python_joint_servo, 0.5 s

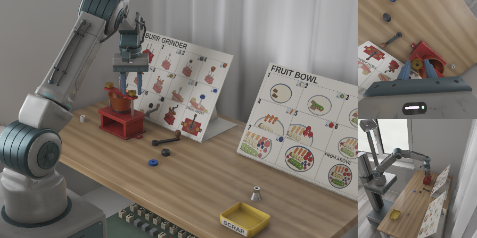R joints -10 43 27 78 -20 64 -5, 599 269 161, 1 0 -100, -71 71 0, 37. Torso joints 495. Camera -546 -1069 858, 65 64 -41, 70 -71 1
arm.servo_j([-0.174, 0.745, 0.478, 1.353, -0.357, 1.123, -0.091])
arm.gripper.move(0.037)
torso.move(0.495)

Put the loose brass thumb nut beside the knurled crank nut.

arm.servo_j([-0.326, 0.709, 0.221, 1.350, -0.158, 1.098, 0.914])
